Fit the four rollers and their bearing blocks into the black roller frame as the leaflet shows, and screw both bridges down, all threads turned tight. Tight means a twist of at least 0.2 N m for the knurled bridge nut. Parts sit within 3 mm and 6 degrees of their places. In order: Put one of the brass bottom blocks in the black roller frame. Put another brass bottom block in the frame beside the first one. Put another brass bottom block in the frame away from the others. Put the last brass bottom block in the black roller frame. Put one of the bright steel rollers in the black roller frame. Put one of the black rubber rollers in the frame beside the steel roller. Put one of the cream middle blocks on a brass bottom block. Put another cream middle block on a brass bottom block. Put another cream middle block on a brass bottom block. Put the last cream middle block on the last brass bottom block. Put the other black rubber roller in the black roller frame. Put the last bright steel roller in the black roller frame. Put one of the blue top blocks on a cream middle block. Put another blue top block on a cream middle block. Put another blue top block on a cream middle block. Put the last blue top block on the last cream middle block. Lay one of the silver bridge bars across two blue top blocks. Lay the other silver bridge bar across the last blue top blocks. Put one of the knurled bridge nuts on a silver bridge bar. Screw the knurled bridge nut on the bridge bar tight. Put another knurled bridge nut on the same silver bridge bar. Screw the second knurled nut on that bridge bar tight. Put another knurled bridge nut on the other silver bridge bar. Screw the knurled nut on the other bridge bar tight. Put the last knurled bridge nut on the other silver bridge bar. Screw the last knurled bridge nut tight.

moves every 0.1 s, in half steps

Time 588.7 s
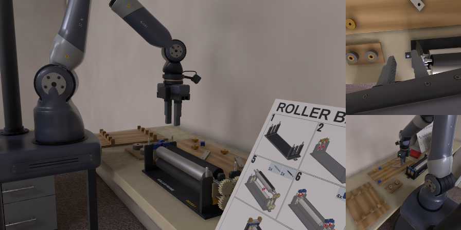C510 R501551501499600500568500427032e445431488

R555502586500464500500
R553502585502462499500
R552502583502462499500
R551504580502464501500
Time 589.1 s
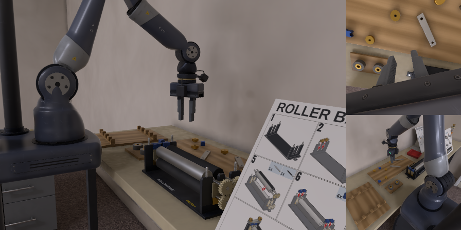C510 R513551521500600500586500449032e455437497

R553510581502464501500
R555518581502464499500
R551530578501466498500
R545544572501468498500
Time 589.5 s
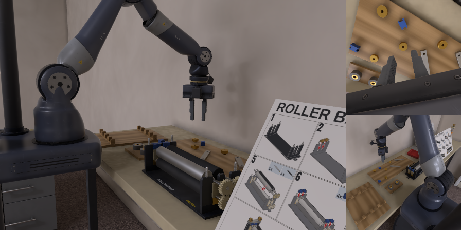C510 R524555539499600500597501474032e465446508

R532554552502472499500
R517556526502480501500
R507548511501488498500
R499534502
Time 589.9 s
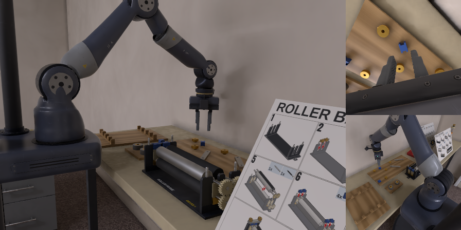C510 R529566547499600500599501490031e473455514

R499516498
R499504498
hold
hold
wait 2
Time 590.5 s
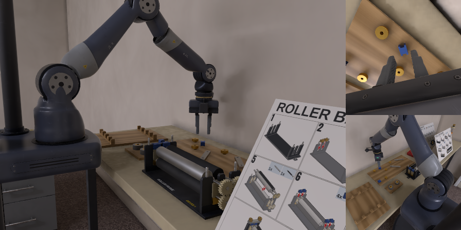C510 R529569547500600500600500491031e474456515

R497498497
hold
hold
hold
R501512498
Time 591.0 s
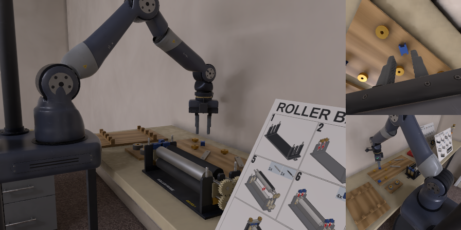C510 R529569547500600500600500491031e474456515

R501526498
R501534498
R498532499
R498526499
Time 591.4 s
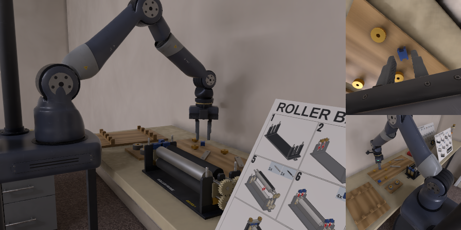C510 R529576547500600500600500491031e476460516

R498518499
hold
R499500498502502501500
R499498498502502501477
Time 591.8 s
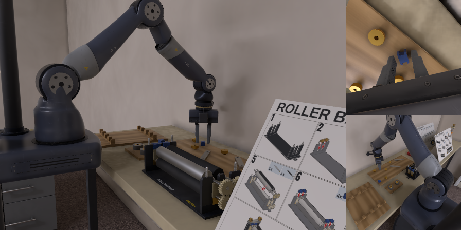C510 R529579547500600500599500490031e477461517

R499498498500500500500
hold
hold
hold
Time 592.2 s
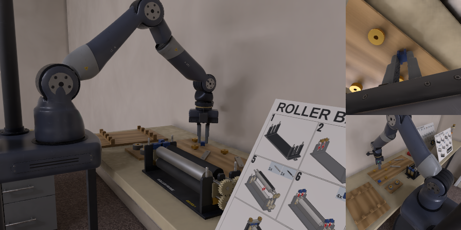C510 R529579547500600500599500490017e477461516

hold
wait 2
R498476499
R499450498
R500424492500504500500
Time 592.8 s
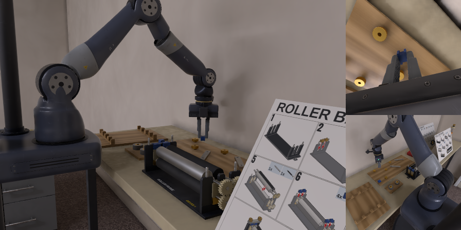C510 R529572546500600500599500490017e475458515

R501412484499510502500
R501408463500516500500
R499420441500518500500
R499436420500518500500
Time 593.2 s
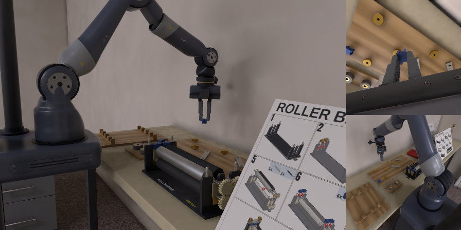C510 R529553537500600501598500478017e468448508

R499456406499520502500
R499476399499522502500
R499488393498522499500
R499496395498520499500
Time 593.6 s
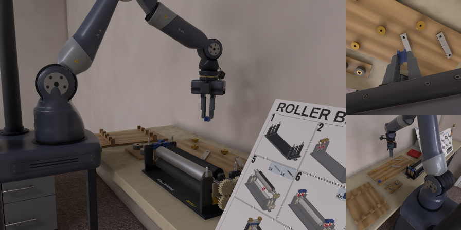C510 R530549514500600500593501463017e464442497

R499498393500522500500
R500500396500524500500
R499500393498524499500
R499500395498522499500
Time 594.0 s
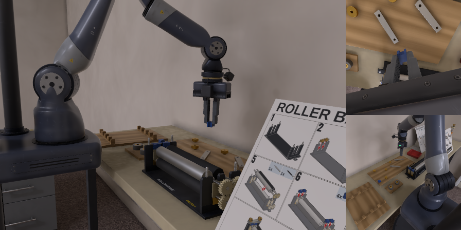C510 R530549494500600501586501449017e463440486

R499498395498522499500
R499500393500524500500
R499500393500524500500
R499500395498522499500
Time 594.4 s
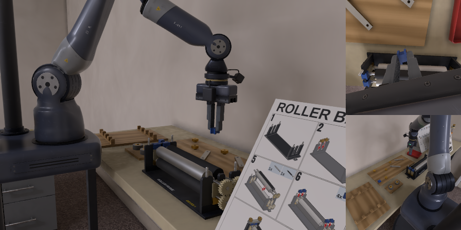C510 R530549468500600501574501433017e463440476

R499498395498522501500
R499498395499522502500
R500500396500522500500
R499500395498520499500
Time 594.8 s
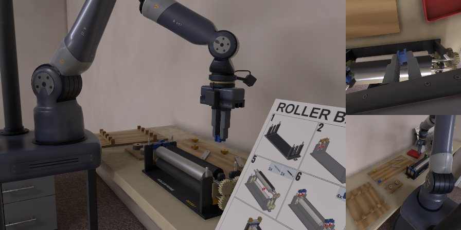C510 R531549445500600501562501421017e465442466

R498500397498518499500
R499504399498518499500
R499512406498516499500
R499522427500512500500
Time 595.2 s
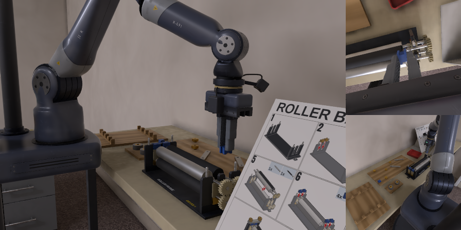C510 R531551424500600501551501414017e467447456

R498530445500508500500
R499532470
R499528489
R500516500
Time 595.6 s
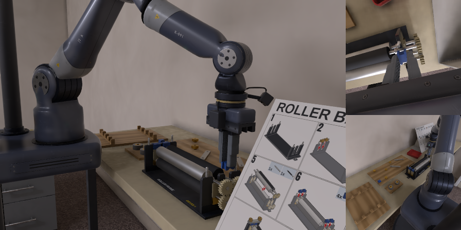C510 R531557418499600501549501413017e470452450

hold
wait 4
R499498504
hold
hold
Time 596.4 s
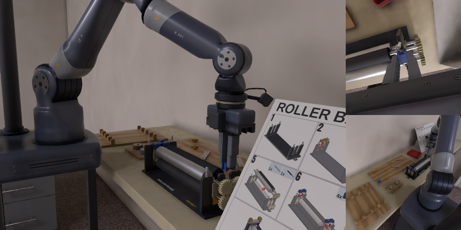C510 R531557418500600500549501413017e470452451

hold
R498502501
R498504501
R498508499498500499500
R498508499
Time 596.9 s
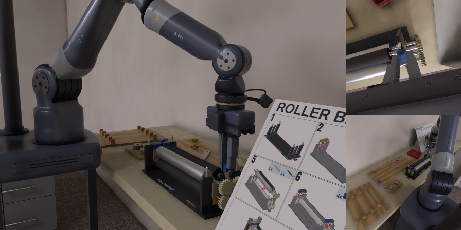C510 R531559418500600500549500413017e470452450

R498508501
R498508501
R498508501
R498508499
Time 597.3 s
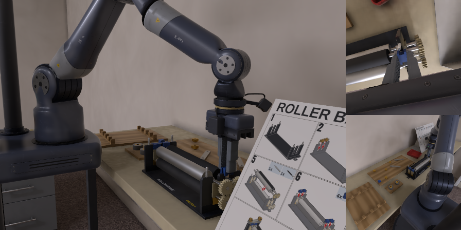C510 R531561418500600500549500413017e471453450

R500508500
R500508500
R498508501
R498508501
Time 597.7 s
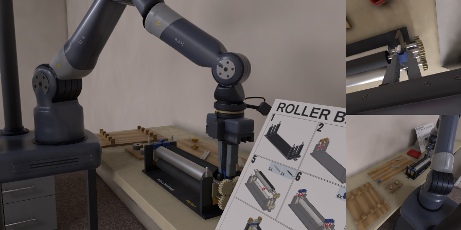C510 R531563418500600500549500413017e472453450

R500506500
R500504500
hold
hold
R498504499500500500510
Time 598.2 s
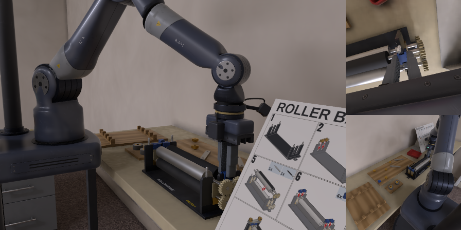C510 R531563418500600500549500413017e472454450

R498502499500500500508
hold
hold
R499498502
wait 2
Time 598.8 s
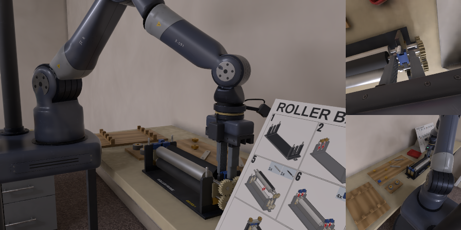C510 R531564418500600500549500413025e472454450

hold
R498474501
R498452508500500500507
R488446538500494500500
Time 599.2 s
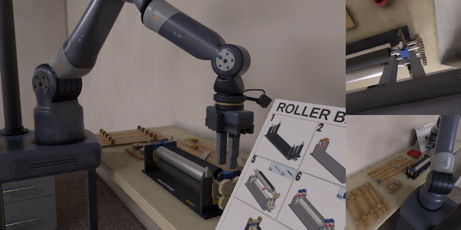C510 R530557420500600500550500413030e470451451

R478454571500488500500
R470468591500480500500
R469484601500474500500
R468494603500472500500
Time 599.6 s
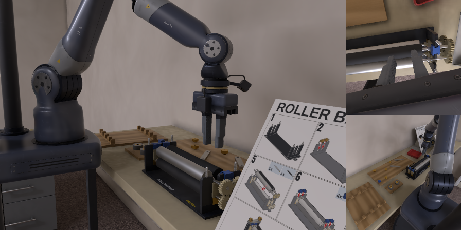C510 R525552437500600499561500421032e463442462

R468498605502470501500
R468498605502470501500
R468498605502468501500
R468498605502466501500
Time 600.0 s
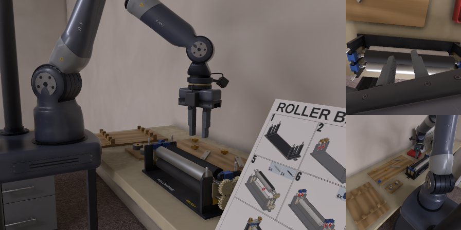C510 R517551463500600500580500440032e457436472

R468500603500466500500
R468500603500466500500
R466498605502466501500
R468498603502466501500
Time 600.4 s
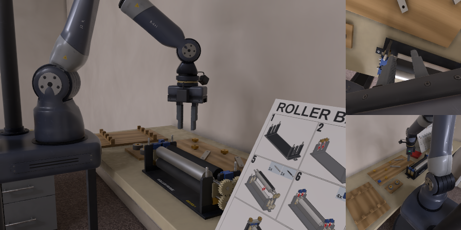C510 R509551486500600499593500462032e451433482

R469500601502464501500
R469500601502464501500
R468498605502464501500
R470498606502466501500
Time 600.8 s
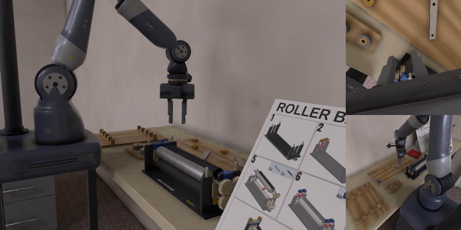C510 R502551509500600499599500489032e447432490

R470500604502466501500
R469502601502468501500
R468502603502468501500
R470508604502468501500
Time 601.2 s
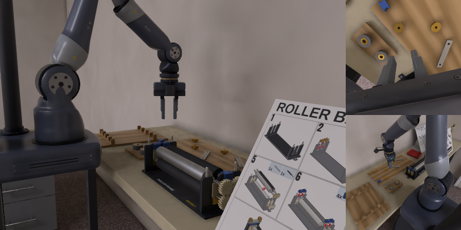C510 R495552531500600499599500514032e445433499

R471518602502470501500
R473532594502472501500
R475544582502474501500
R482554557502478501500
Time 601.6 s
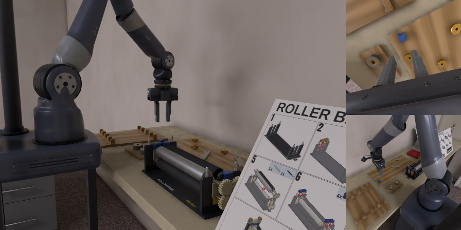C510 R489560550500600499594500534032e448437511

R491558531502484501500
R498548512502490501500
R499534502
R501518498
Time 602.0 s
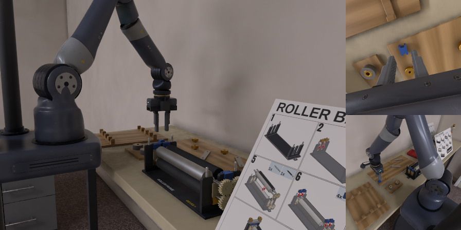C510 R488569553499600500592501540032e453443518

hold
hold
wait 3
R499498496
hold
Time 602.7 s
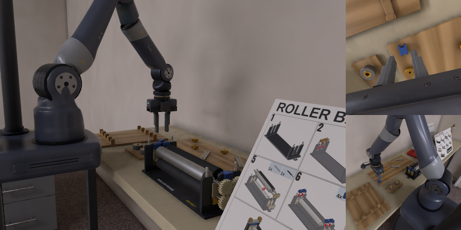C510 R488570553499600500592500540032e453443518

hold
hold
R501514498
R499528498501500498500
R499534498
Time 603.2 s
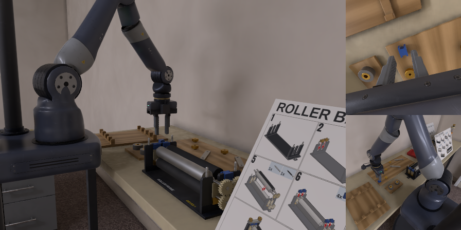C510 R488573553500600500592500540032e455444520

R499532498
R501526498
R501520498
hold
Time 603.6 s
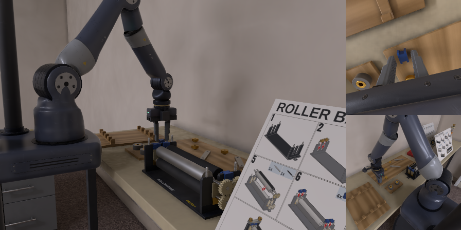C510 R489579553500600500592500540032e458448523

R499502498
R498500499500500500477
hold
hold
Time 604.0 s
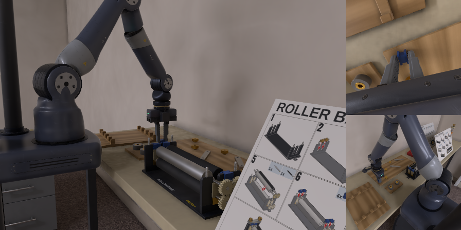C510 R488579553500600500592500540017e458448523

hold
hold
hold
R499474498
R499448496
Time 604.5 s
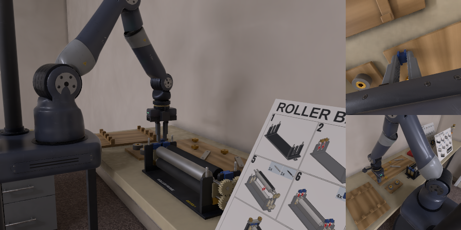C510 R488577553500600500592500540017e457447522

R503424490500506500500
R505410483500514500500
R509410463500520500500
R512418439498526499500
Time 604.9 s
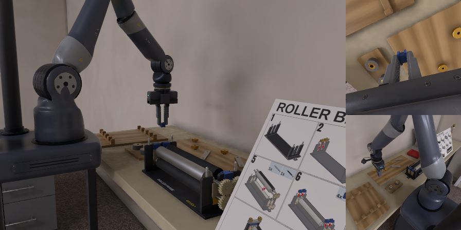C510 R490559549501600500595499531017e448437511

R518438420498528499500
R522460406499528502500
R525478399499528502500
R526490395498530499500
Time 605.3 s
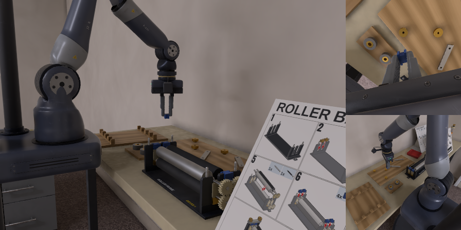C510 R494549529500600500599500510017e443432498

R525498397498530499500
R525500397500532500500
R524500394500532500500
R524500392498532499500
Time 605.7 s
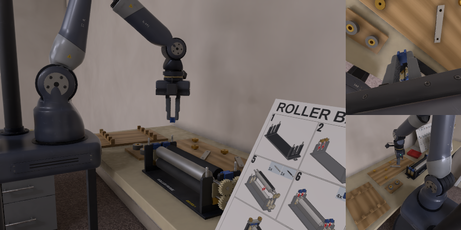C510 R500549507500600501599500486017e444431490

R526500393498532499500
R525502397498532499500
R526502395498534499500
R526500395498534499500
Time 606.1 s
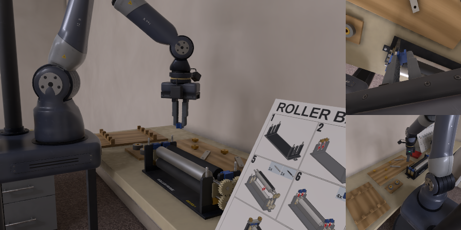C510 R506549484500600501592500462017e446431482

R525500397498532499500
R526502395498532499500
R527502397498532499500
R525502397498530499500
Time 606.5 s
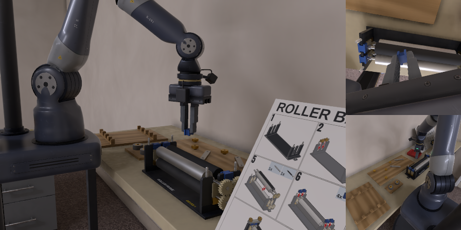C510 R512549461500600500580500440017e451434473

R526500395498530499500
R526500395500530500500
R525502397500528500500
R525502399498526499500
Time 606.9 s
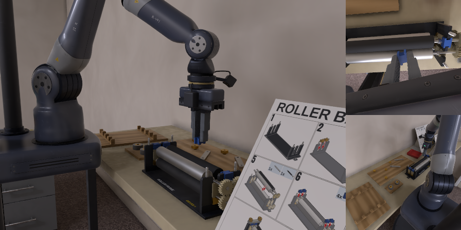C510 R518549438500600501565501424017e457438463

R524504401498526499500
R522510406498524499500
R516522426500516500500
R513530445500510500500
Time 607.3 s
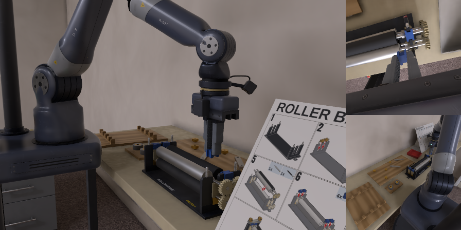C510 R523552418500600501551501414017e463446452

R507532471
R501528490498502499500
R498518499
R499504502
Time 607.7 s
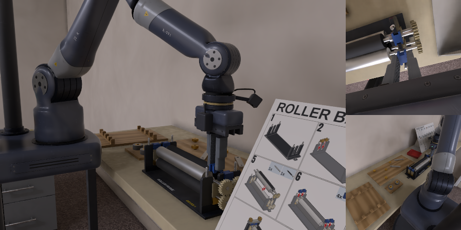C510 R524558414500600500549500413017e466449449

hold
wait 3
R499498504
hold
hold
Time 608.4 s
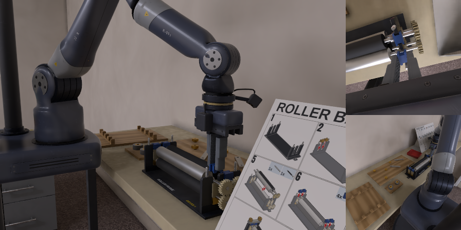C510 R524558414500600500549500413017e466449449

hold
R498502499
R496506499
R496508501500498500500
R498508501
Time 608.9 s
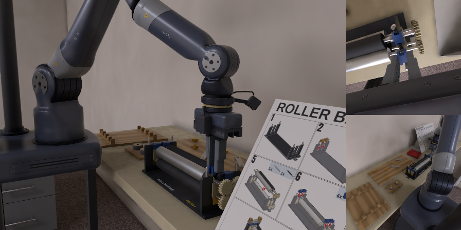C510 R523559414500600500550500413017e466450449

R500508500
R500508500
R498508499
R498508501
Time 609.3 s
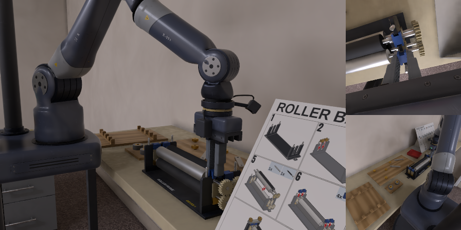C510 R524561414500600500550500413017e467450448

R499508502
R498510501
R498508499
R498508499
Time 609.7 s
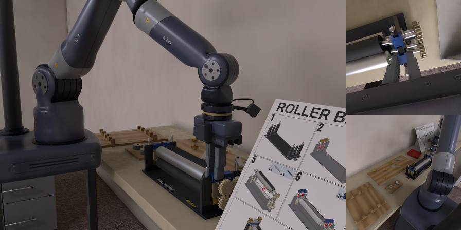C510 R524563414500600500550500413017e468451448

R498506499
hold
R498502501
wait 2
R498500501500500500510
R498500501500500500508
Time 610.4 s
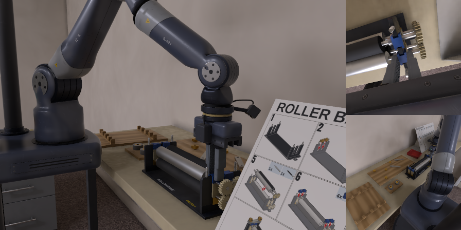C510 R524564414500600500550500413018e468451448

hold
R500498500
hold
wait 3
R499476502
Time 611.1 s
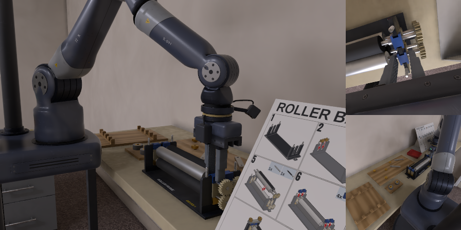C510 R524564414500600500550500413025e468452448

R502454507500500500507
R512446531498496499500
R522454559500488500500
R532468581500480500500
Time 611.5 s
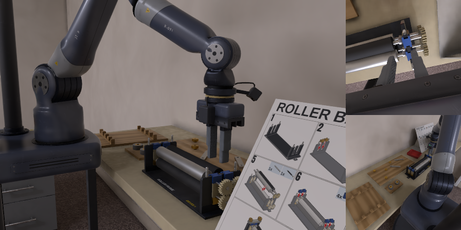C510 R526554421500600500553500415032e465447453

R537482591500474500500
R537492597500468500500
R536498595500466500500
R536500595502466501500
